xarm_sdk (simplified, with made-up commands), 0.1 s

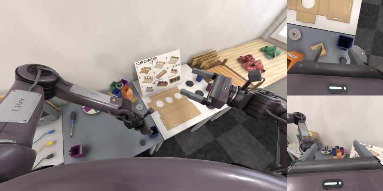R 401 -177 495, 55 83 -7, 83 -55 4, 110. L 364 -26 132, 20 -34 -92, -87 -50 0, 80. Base. Camera 127 -3 790, 58 0 -81, -1 -100 0
right.set_servo_cartesian([401.5, -176.9, 495.2, 151.7, -85.4, 84.8])
right.set_gripper_position(850)
left.set_servo_cartesian([363.5, -26.4, 132.2, 179.9, -23.4, -60.0])
left.set_gripper_position(616)
base.move(0.0, 0.0, 0.0)

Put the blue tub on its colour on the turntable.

right.set_servo_cartesian([401.4, -177.2, 495.1, 152.0, -85.3, 84.5])
left.set_servo_cartesian([345.7, -55.8, 122.8, 179.6, -23.7, -67.8])
